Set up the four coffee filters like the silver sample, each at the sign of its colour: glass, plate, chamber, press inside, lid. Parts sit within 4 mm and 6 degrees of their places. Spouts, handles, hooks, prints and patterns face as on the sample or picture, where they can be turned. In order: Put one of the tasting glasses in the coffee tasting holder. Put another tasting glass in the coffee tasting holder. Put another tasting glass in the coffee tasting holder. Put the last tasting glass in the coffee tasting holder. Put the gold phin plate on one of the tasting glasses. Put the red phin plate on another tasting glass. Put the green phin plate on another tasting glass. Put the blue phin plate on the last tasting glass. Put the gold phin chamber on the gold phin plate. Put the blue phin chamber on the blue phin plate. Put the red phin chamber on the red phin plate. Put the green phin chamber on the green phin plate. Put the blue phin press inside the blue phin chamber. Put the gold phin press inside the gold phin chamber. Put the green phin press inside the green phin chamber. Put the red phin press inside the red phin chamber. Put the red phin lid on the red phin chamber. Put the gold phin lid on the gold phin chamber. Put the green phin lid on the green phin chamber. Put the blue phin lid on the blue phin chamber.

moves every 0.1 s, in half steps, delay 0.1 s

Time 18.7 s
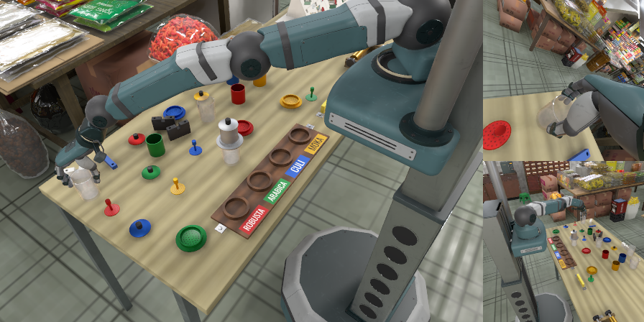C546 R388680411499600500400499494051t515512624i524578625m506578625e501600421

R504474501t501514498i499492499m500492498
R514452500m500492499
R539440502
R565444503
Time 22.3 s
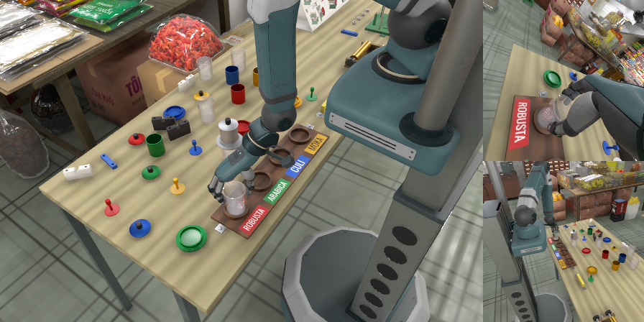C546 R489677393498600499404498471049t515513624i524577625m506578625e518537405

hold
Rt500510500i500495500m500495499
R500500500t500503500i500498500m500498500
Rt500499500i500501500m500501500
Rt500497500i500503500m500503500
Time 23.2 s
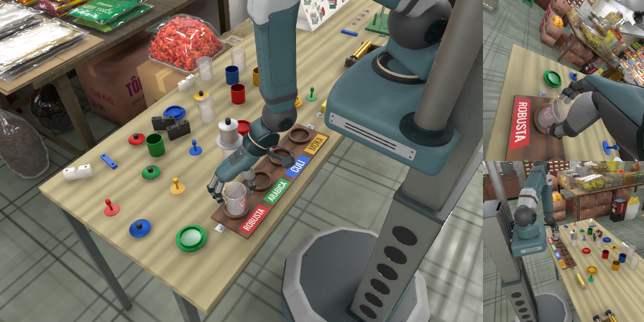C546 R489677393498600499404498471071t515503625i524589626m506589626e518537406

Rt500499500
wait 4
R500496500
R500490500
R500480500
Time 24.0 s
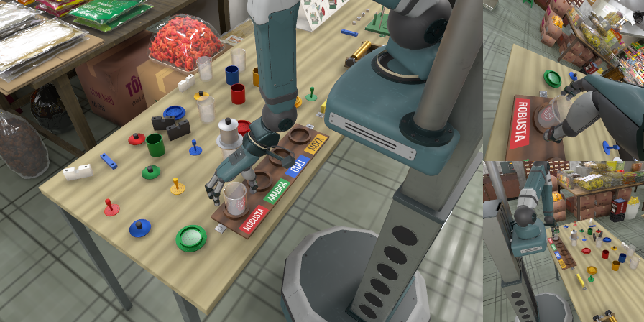C546 R489677393498600499404498471079t515500625i524594626m506593626e519536406

R501468503
R501454506
R502442516500504500500
R498434542500512500500
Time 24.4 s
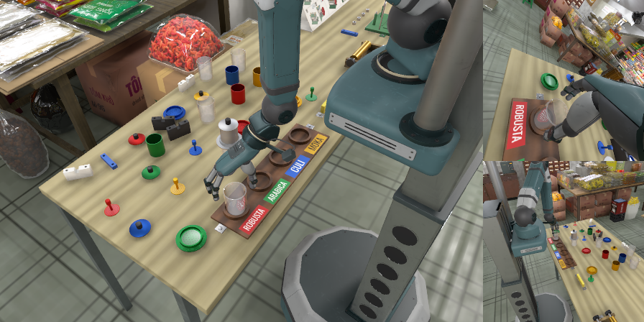C546 R489669393498600500404498471079t515500625i524594626m506593626e525528408

R497434570501520498500
R496444593501526498500
R494456607500530500500
R492468613500532500500
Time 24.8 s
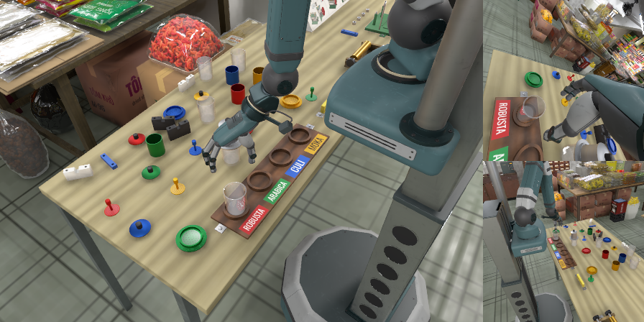C546 R488657408498600500401498486079t515500625i524594626m506593626e535517420

R492474617500532500500
R491482619500532500500
R489486620500532500500
R487490621501532498500
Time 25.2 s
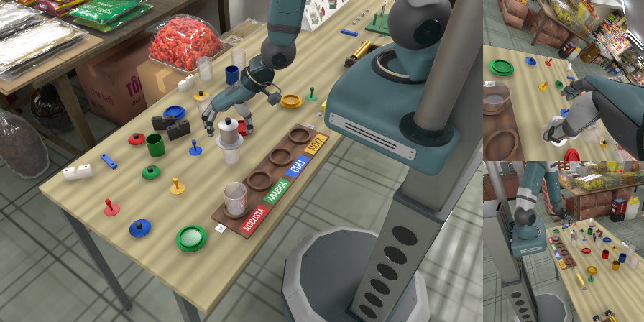C546 R486652430498600500400498509079t515500625i524594626m506593626e539514431

R486492623503532499500
R484496624502530501500
R484498621502528501500
R482500620500526500500
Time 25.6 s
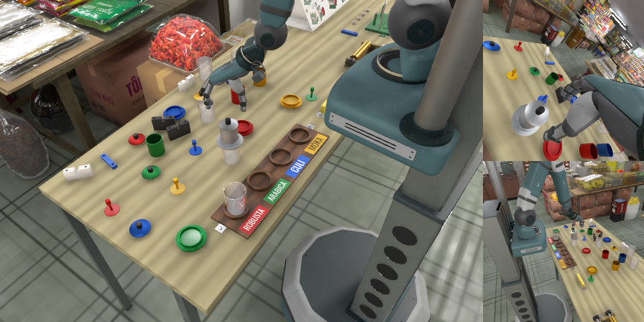C546 R483650453498600500405498530079t515500625i524594626m506593626e540515441

R481502622500526500500
R482504620502524501500
R481506622502522501500
R478508620503520499500
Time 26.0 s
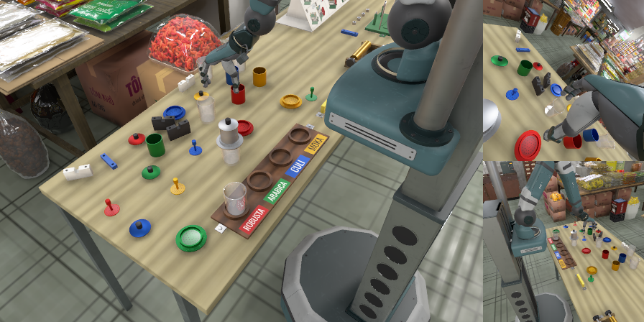C546 R479651474498600500411499545079t515500625i524594626m506593626e540518448

R476510619500518500500
R477510617502518501500
R476512616502516501500
R474514615502516501500
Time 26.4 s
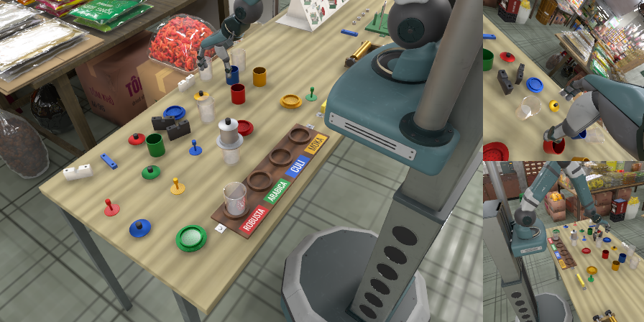C546 R474653500499600501419499558079t515500625i524594626m506593626e537526461

R472518614500514500500
R473520612502512501500
R472524611502512501500
R470528610502510501500
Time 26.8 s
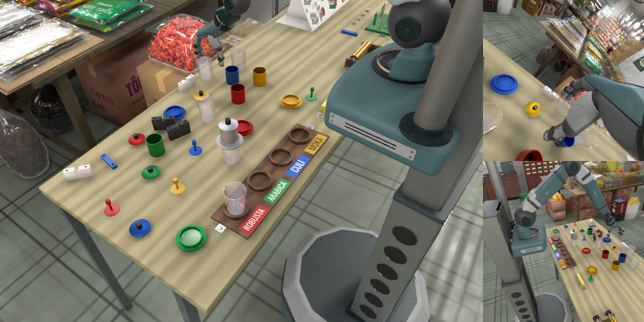C546 R468656523499600501425499566079t515500625i524594626m506593626e533536472

R467532608502510501500
R468540599502508501500
R473546588502506501500
R482544560502504501500
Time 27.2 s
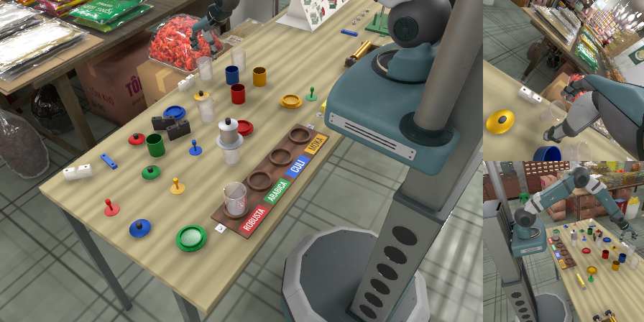C546 R461664544499600501429499571079t515500625i524594626m506593626e530553481

R491538532
R495524511
hold
hold
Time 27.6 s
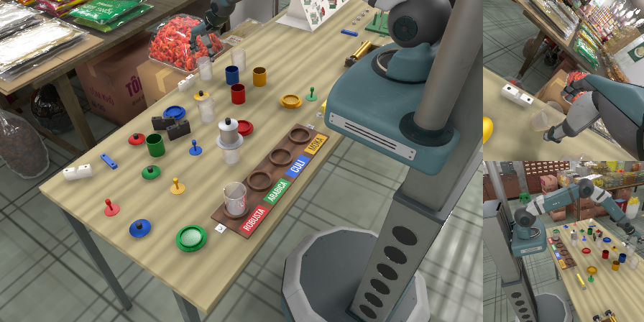C546 R459670550499600501430498572079t515500625i524594626m506593626e529559484

R500500500500500500500
hold
hold
R501516498t500504500i500497500m500495500
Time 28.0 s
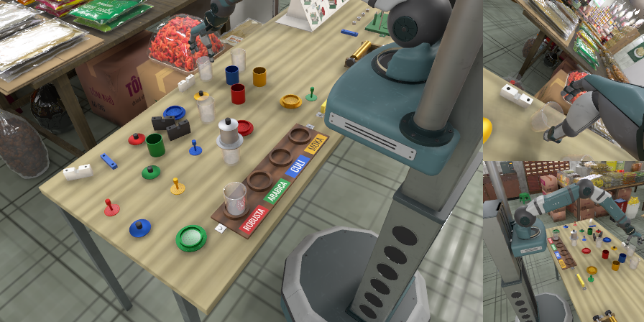C546 R459670550499600501430498572079t515500625i524594626m506593626e529559484

R501532496
R499544497t500504500i500497500
R500540500t500504500i500497500m500495500
R500532500t500504500i500497500m500495500
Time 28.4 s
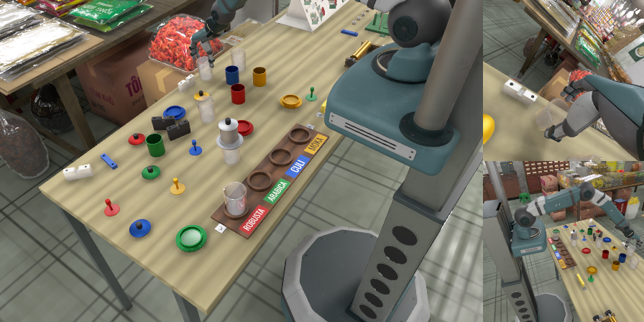C546 R459677550499600501430499572070t515504625i524590626m506588626e527565485

R500520500t500504500i500497500m500495500
Rt500504500i500497500m500495500
Rt500504500i500496500m500495500
Rt500504500m500495500
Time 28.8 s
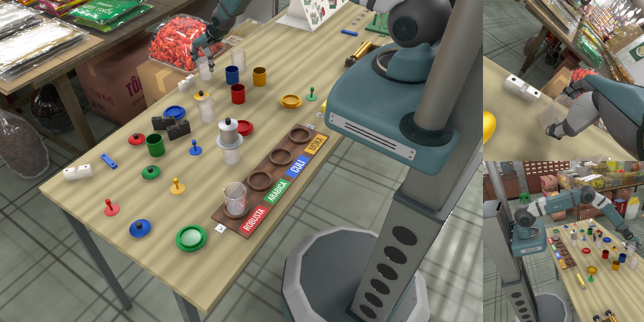C546 R459680550499600501430498572060t515509625i524586626m506581626e527567485

Rt500504500i500496500m500494500
Rt500504500i500496500m500498500
Rt500499500i500496500m500500499
Ri500495500
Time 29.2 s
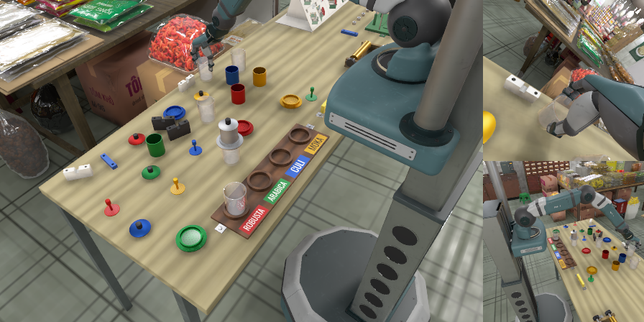C546 R459680550499600501430498572054t516511625i524581626m506579626e527567485

Ri500495500
Ri500494500
Ri500494500
Rt500503499i500498499m500499500
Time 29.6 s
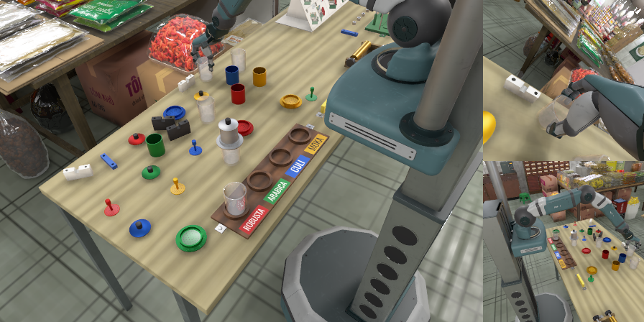C546 R459680550499600501430498572053t515509625i524576626m506579625e527567485

Rt500509499i499497499m500497500
Rt501515499i499496499m500495499
Ri499494499m500495499
Rt501514499i499491499m500493499
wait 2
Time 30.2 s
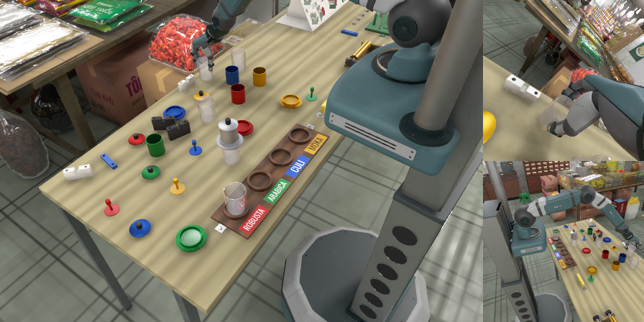C546 R459680550499600501430498572049t515512624i524576625m506577625e527567485

R500474500
R503446495
R516424479
R532424459
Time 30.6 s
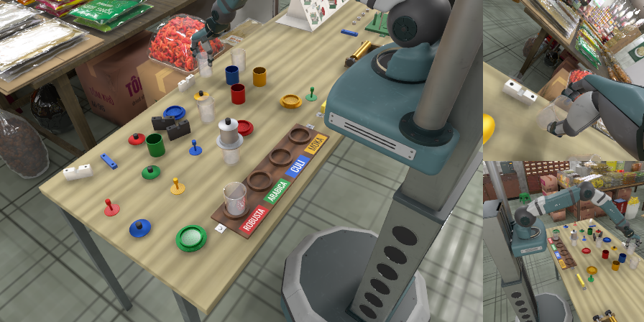C546 R460671548499600501430498572049t515512624i524576625m506577625e529558483

R545434436500498500500
R554452418498496499500
R558468406498496499500
R558480402498494499500
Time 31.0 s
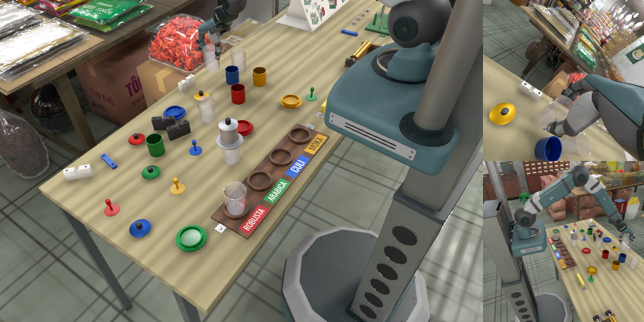C546 R470660533498600502429498570049t515512624i524576625m506577625e534540476

R554488397498492499500
R551494395498492499500
R547498394498490499500
R542504391498488499500
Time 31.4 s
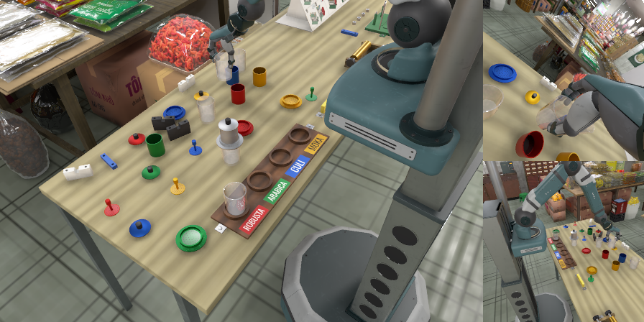C546 R481659512498600502425498566049t515512624i524576625m506577625e538529467

R537508390498486499500
R533512390498484499500
R527516388498484499500
R524520389498482499500
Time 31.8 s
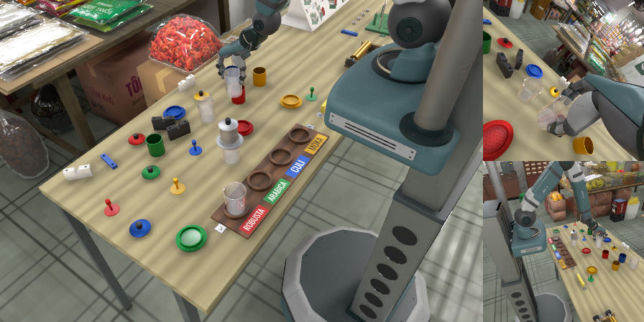C546 R488661490498600501418498558049t515512624i524576625m506577625e537525460

R518528394498480499500
R513534405500480500500
R508536431498486499500
R503534456498492499500
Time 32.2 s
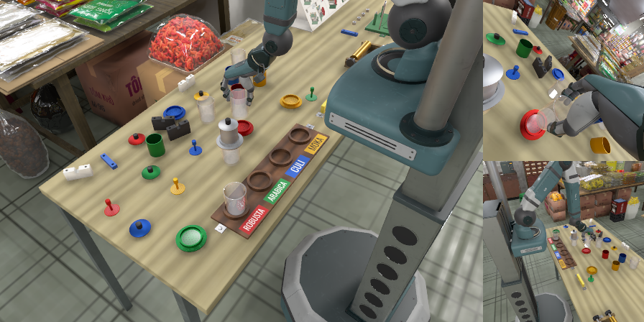C546 R492667471499600501412498547049t515512624i524576625m506577625e530528455

R499520480
hold
R499500497500500500500
hold
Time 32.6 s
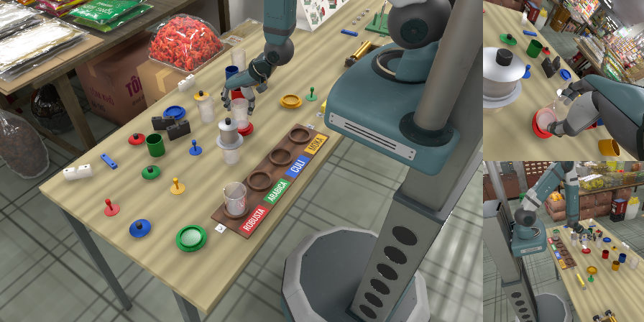C546 R492670469499600501411499545049t515512624i524576625m506577625e528530455

B499500500
B491500500
B476500500
R504496498 B460500500
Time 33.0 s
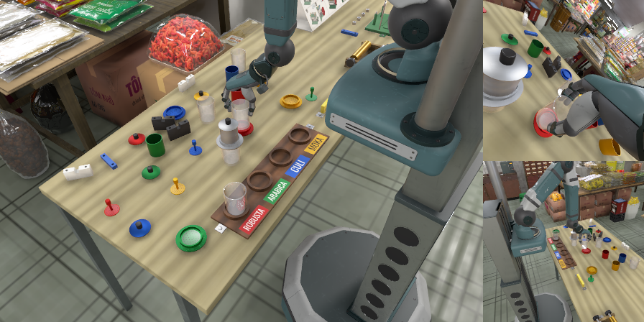C546 R494671467499600500411499545049t515512624i524576625m506577625e531530452

B449500500
B446500500
B450500500
B462500500
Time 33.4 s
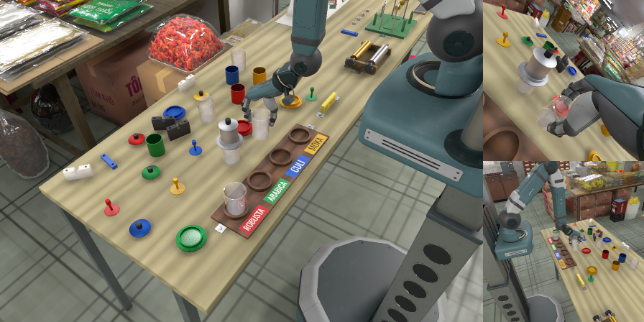C546 R511670452499600501411499545049t515512624i524576625m506577625e546530438

B477500500
hold
hold
hold
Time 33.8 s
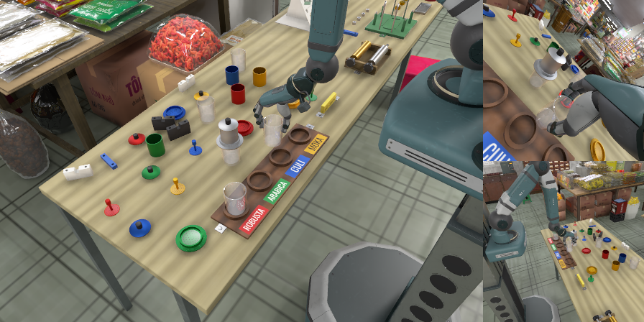C546 R515670448499600501411499545049t515512624i524576625m506577625e551530434

hold
hold
hold
hold
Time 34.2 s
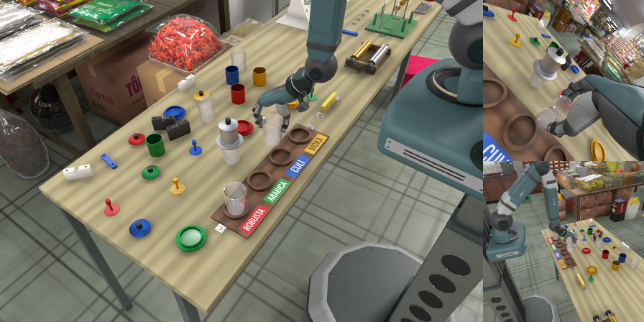C546 R515670448499600501411499545049t515512624i524576625m506577625e551530434

R504484486500496500500
R511468466500492500500
R512458443500486500500
R508458423500480500500
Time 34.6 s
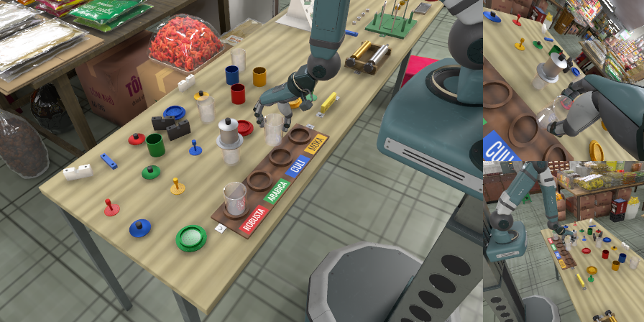C546 R516665442499600501409499541049t515512624i524576625m506577625e554525430

R495464410500476500500
R481474406500472500500
R463494408498472499500
R452516417498476499500
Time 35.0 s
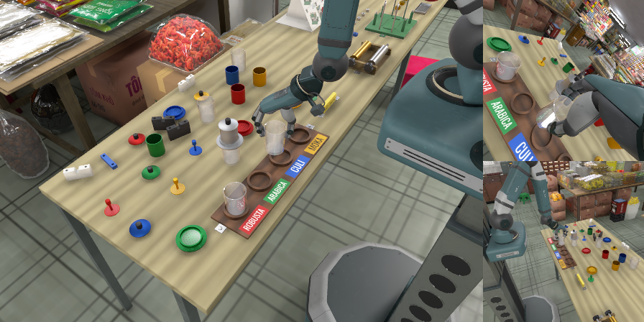C546 R513660425499600501403499523049t515512624i524576625m506577625e555520418

R451540436499482502500
R461556457499488502500
R477554477
R491540489500498500500
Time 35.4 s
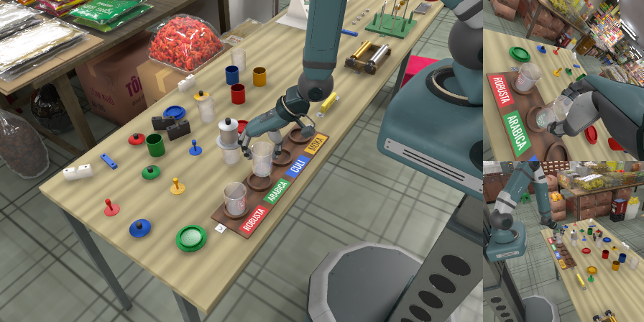C546 R505670416499600500401499514049t515512624i524576625m506577625e545529414

R498520496
Rt500514499i500492499m500493498
R500500500500500500500
hold
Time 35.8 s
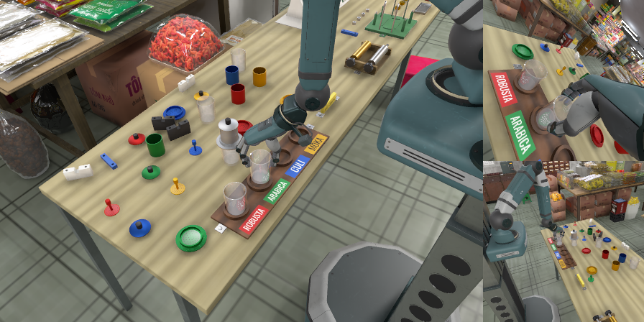C546 R505672415499600500401499513049t515512624i525575626m506577625e543532414

R500500500
R498506499
R496512499
R497518501
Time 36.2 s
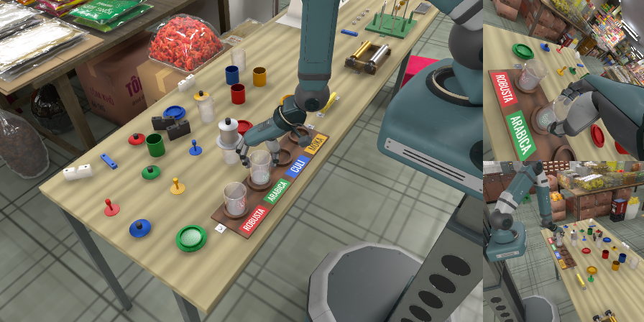C546 R505674415499600500401499513049t515512625i525575626m506577625e541533414

R499520502
R500520500
R500514500
hold
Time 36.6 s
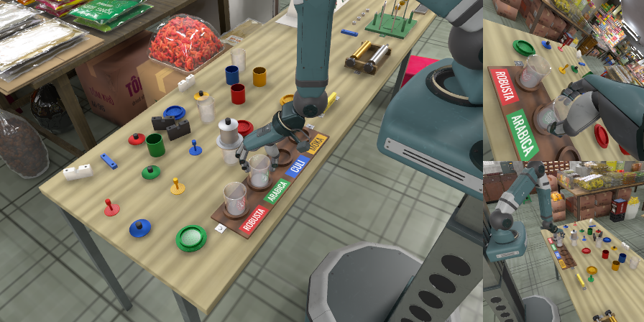C546 R505678415499600500401499513049t515512625i525575626m506577625e539537414

hold
R500500500
R500500500
Rt501511499i499495499m500495499
R500500500t500504500i500498500m500498500
Rt500499500i500501500m500501500
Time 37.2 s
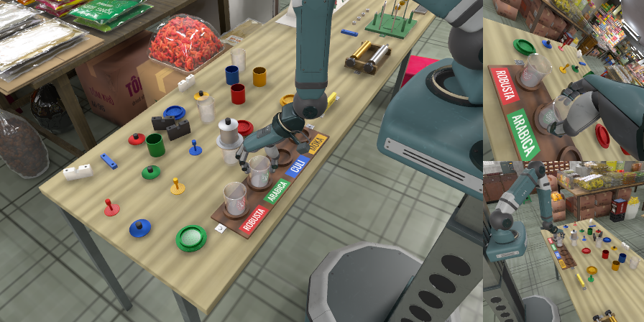C546 R504678415499600500401499513050t515511625i525576626m506577625e538537414

Rt500497500i500503500m500503500
Rt500495500i500505500m500505500
Rt500486500i500519500m500516500
Rt500490500i499516500m500514500
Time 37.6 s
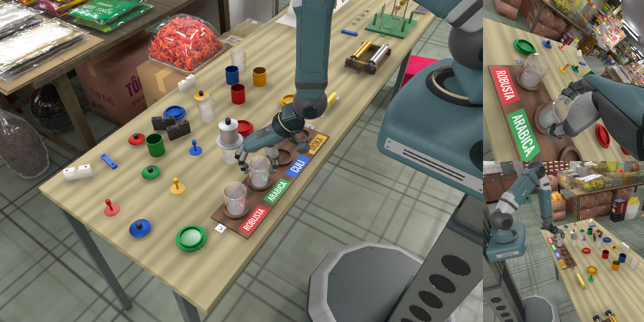C546 R504678415499600500401499513064t515505625i525583626m506584625e538537414

Rt500495500i499510500
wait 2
Ri500500499
R500496500
R500492500
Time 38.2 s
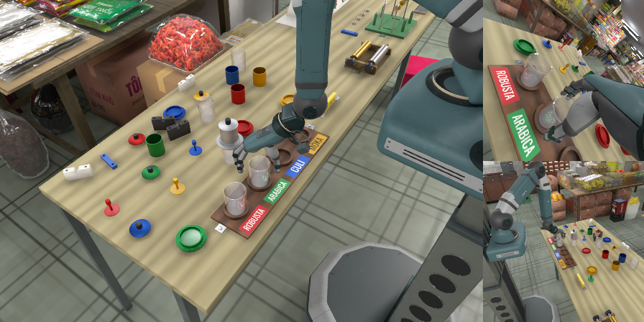C546 R504678415499600500401499513079t515500625i524593626m506593625e539537414

R502480501
R502468501
R503452499
R501436503
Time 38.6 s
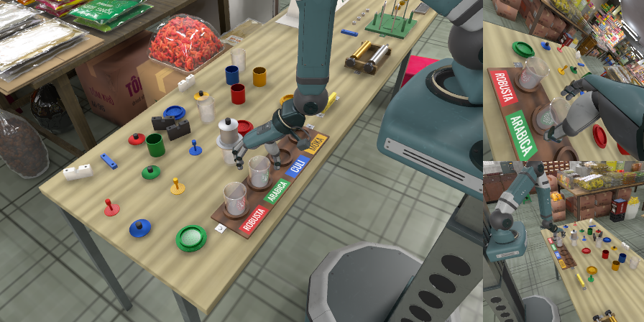C546 R505673415499600500401499513079t515500625i524593625m506594625e543531414

R498418518500504500500
R496408538500510500500
R494416566500518500500
R493434589500522500500
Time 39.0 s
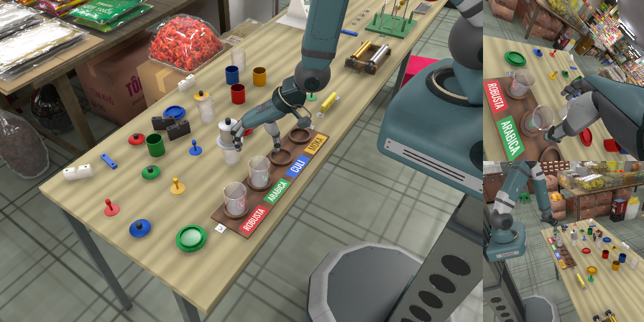C546 R504656420498600500402498518079t515500625i524593625m506594625e558518415

R491454607500526500500
R490470616500528500500
R489484620500526500500
R491492621501526498500
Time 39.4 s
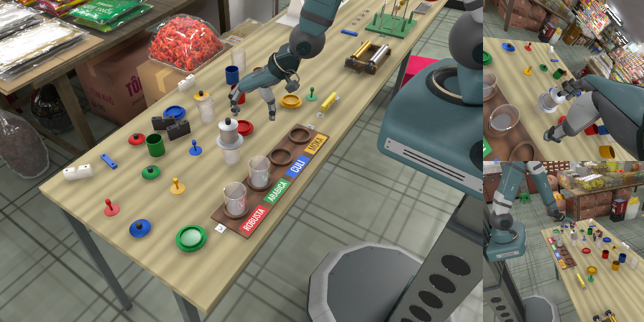C546 R502647441498600500407498536079t515500625i524593625m506594625e565515423

R490500623501524498500
R490504623502524501500
R491508621502522501500
R493510623502522501500
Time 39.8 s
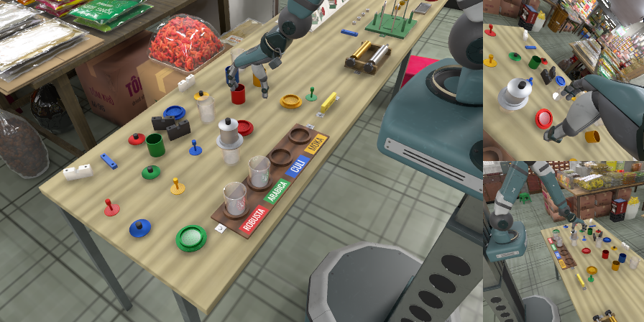C546 R499647462499600500413499549079t515500625i524593625m506594625e564517430

R493514623502520501500
R491516621500518500500
R491518621500516500500
R492520620502516501500
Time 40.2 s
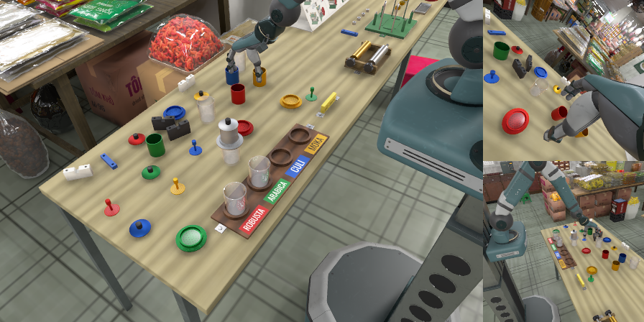C546 R497650489499600500422499563079t515500625i524593625m506594625e561526444

R493522618502516501500
R492524617502514501500
R492526617502514501500
R491528614502512501500
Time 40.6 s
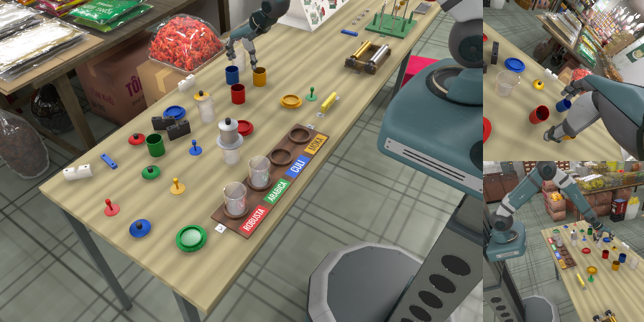C546 R495655513499600501429499571079t515500625i524593625m506594625e559537455

R491528614502512501500
R491530614502510501500
R491532614502510501500
R491536614502510501500
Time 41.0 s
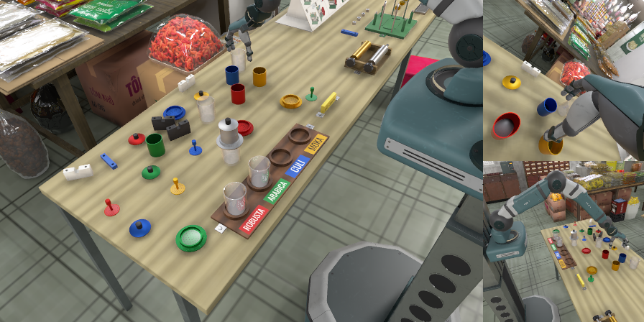C546 R493660536499600501436499576079t515500625i524593625m506594625e558553466

R490536609502510501500
R489536599502508501500
R492532577502506501500
R496528550
